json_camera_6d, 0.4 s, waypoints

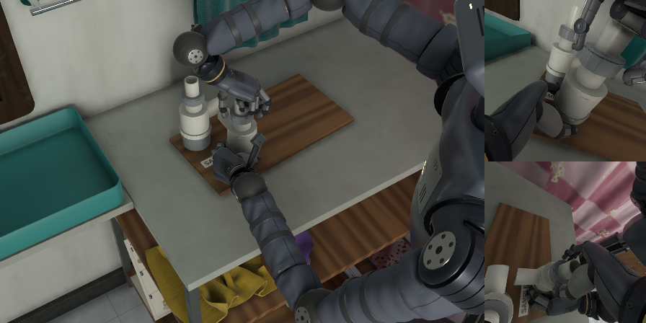R 0 -113 1446, 1 68 73, 99 -8 6, 62, tips 15 8 125, 23 85 126, 6 85 125, -10 40 66, -22 39 59. L -1 -20 1544, 37 -16 92, 90 32 -31, 62, tips 16 -8 124, 25 -85 125, 6 -86 126, -10 -43 56, -22 -42 51. Base. Camera 1165, -1 -68 -74
{"right": {"position": [0.000, -0.113, 1.446], "rotation": [-0.102, -0.729, 0.677, 0.995, -0.081, 0.063], "gripper": 0.062, "thumb": [0.015, 0.008, 0.125], "index": [0.023, 0.085, 0.126], "middle": [0.006, 0.085, 0.125], "ring": [-0.010, 0.040, 0.066], "little": [-0.022, 0.039, 0.059]}, "left": {"position": [-0.001, -0.020, 1.544], "rotation": [0.246, -0.934, -0.260, 0.896, 0.321, -0.305], "gripper": 0.062, "thumb": [0.016, -0.008, 0.124], "index": [0.025, -0.085, 0.125], "middle": [0.006, -0.086, 0.126], "ring": [-0.010, -0.043, 0.056], "little": [-0.022, -0.042, 0.051]}, "base": [0.000, 0.000, 0.000]}

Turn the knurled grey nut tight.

{"right": {"position": [0.000, -0.114, 1.447], "rotation": [-0.816, -0.419, 0.397, 0.577, -0.603, 0.551], "gripper": 0.061, "thumb": [0.015, 0.008, 0.125], "index": [0.023, 0.085, 0.126], "middle": [0.006, 0.085, 0.125], "ring": [-0.010, 0.040, 0.065], "little": [-0.021, 0.040, 0.059]}, "left": {"position": [-0.001, -0.020, 1.543], "rotation": [0.247, -0.934, -0.260, 0.897, 0.322, -0.304], "gripper": 0.048, "thumb": [0.019, -0.053, 0.113], "index": [0.023, -0.063, 0.122], "middle": [0.005, -0.064, 0.121], "ring": [-0.010, -0.044, 0.056], "little": [-0.021, -0.042, 0.051]}, "base": [0.000, 0.000, 0.000]}
